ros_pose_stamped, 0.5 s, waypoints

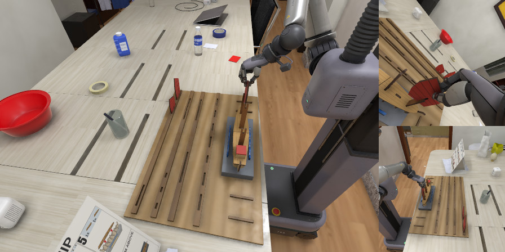R 352 16 267, 4 -1 -100, 99 -10 4, 0, tips 12 31 105, 20 42 106, 5 45 106, -8 36 47. Base. Camera 418 669 711, 17 -67 -73, -98 -19 -5
pose: {position: {x: 0.3523, y: 0.0157, z: 0.2672}, orientation: {x: 0.742, y: 0.670, z: 0.012, w: 0.019}}
gripper: {position: 0.0003}
thumb: {thumb_x: 0.0125, thumb_y: 0.0306, thumb_z: 0.1046}
index: {index_x: 0.0196, index_y: 0.0423, index_z: 0.1056}
middle: {middle_x: 0.0047, middle_y: 0.0447, middle_z: 0.1060}
ring: {ring_x: -0.0083, ring_y: 0.0360, ring_z: 0.0467}
base: {forward: 0.0000, left: 0.0000, turn_left: 0.000}

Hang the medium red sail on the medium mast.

pose: {position: {x: 0.3524, y: 0.0161, z: 0.2519}, orientation: {x: 0.742, y: 0.670, z: 0.012, w: 0.019}}
gripper: {position: 0.0000}
thumb: {thumb_x: 0.0158, thumb_y: 0.0454, thumb_z: 0.0996}
index: {index_x: 0.0171, index_y: 0.0332, index_z: 0.1018}
middle: {middle_x: 0.0048, middle_y: 0.0401, middle_z: 0.1033}
ring: {ring_x: -0.0083, ring_y: 0.0360, ring_z: 0.0466}
base: {forward: 0.0000, left: 0.0001, turn_left: 0.000}
